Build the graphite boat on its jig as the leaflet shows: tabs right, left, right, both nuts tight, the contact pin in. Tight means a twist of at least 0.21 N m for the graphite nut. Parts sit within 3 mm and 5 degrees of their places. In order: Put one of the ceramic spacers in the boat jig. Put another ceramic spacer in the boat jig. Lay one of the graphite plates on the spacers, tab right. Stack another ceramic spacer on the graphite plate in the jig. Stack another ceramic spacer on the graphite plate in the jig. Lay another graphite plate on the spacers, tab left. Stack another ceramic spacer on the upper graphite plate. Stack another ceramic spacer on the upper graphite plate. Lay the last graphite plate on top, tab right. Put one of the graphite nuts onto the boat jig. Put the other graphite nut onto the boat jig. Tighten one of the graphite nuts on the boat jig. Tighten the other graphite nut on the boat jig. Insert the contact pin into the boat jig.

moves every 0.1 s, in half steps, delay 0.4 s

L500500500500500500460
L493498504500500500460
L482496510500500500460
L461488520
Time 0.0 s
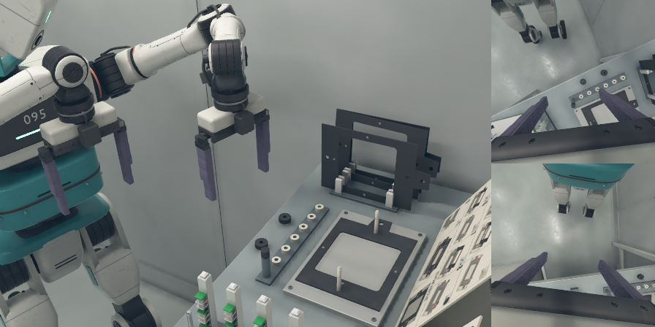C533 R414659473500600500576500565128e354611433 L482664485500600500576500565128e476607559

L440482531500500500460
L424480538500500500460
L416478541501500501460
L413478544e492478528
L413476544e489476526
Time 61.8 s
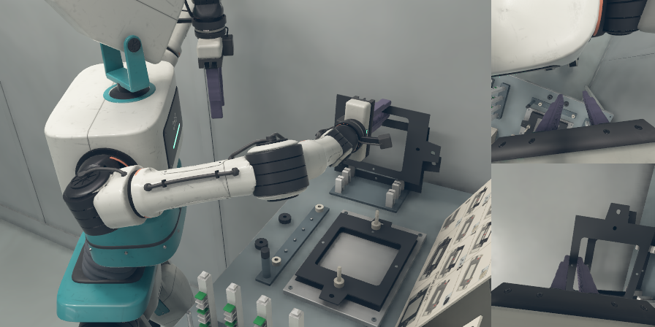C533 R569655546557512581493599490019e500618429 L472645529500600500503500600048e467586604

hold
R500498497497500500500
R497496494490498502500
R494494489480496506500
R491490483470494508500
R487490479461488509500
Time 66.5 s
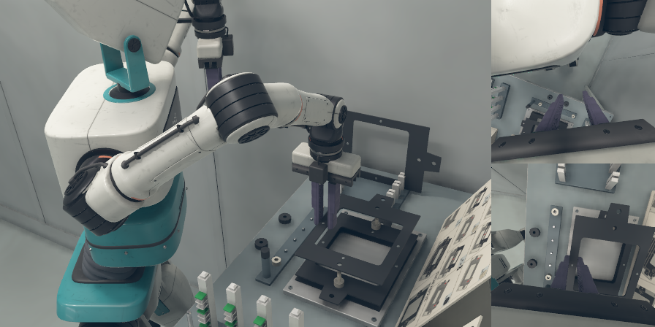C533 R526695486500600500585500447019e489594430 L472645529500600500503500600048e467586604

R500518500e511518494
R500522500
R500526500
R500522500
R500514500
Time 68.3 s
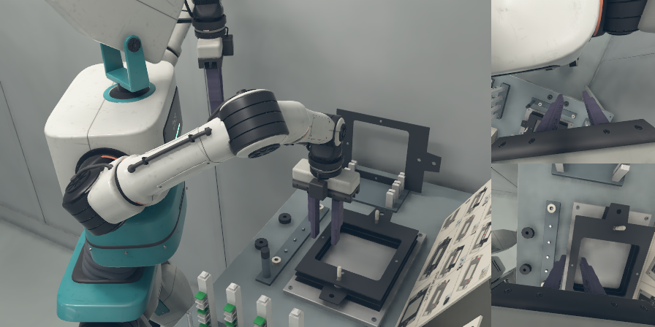C533 R526704486500600500585500447036e493600429 L472645529500600500503500600048e467586604

R501462551
R501484576
R500502592
R501510596e510520585
R500516589e505524581
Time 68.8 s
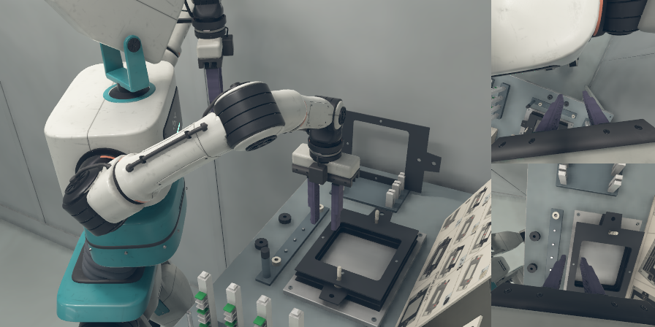C533 R527694494500600500585500447036e491597433 L472645529500600500503500600048e467586604

R500526575e505530566
R501532554
R502528527
R502520510e507518504
hold
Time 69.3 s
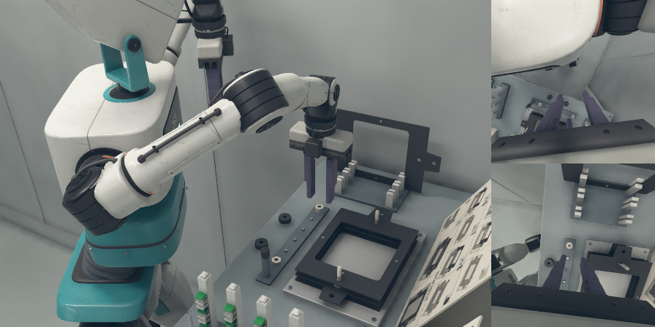C533 R526699518500600499585500447036e494604454 L472645529500600500503500600048e467586604

hold
hold
hold
R500506500
R500516500
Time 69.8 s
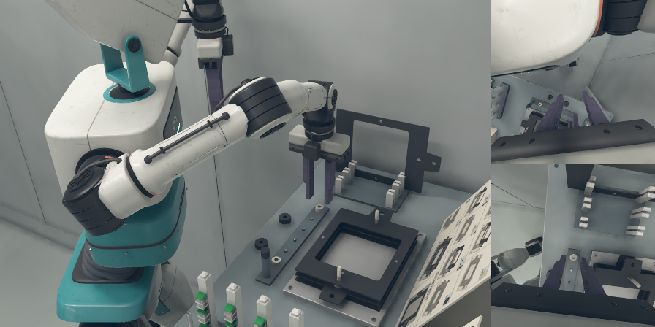C533 R527702520500600500585500447036e495608457 L472645529500600500503500600048e467586604

R500528500
R500534500e510526498
R500528500e511526494
R500518500e508520494
R500508500
hold
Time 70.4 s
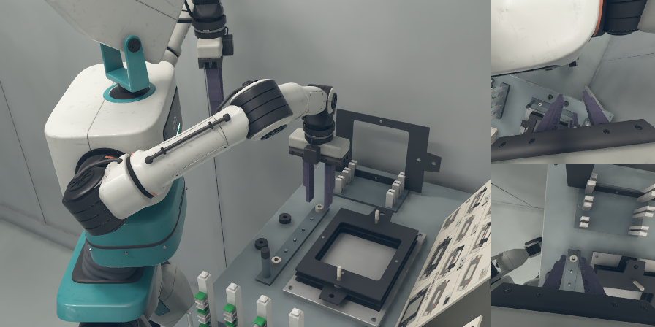C533 R527707520500600500585500447036e496612458 L472645529500600500503500600048e467586604

hold
R500500500500500500473
hold
hold
hold
hold
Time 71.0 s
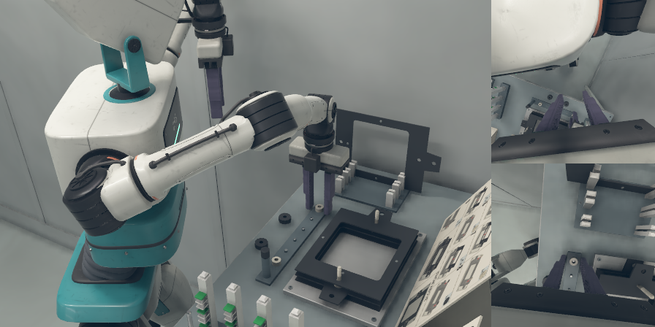C533 R527710520500600500585500447036e498614457 L472645529500600500503500600048e467587604

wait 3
R500494500
R500484500
R501462499
R503440497
R513424487
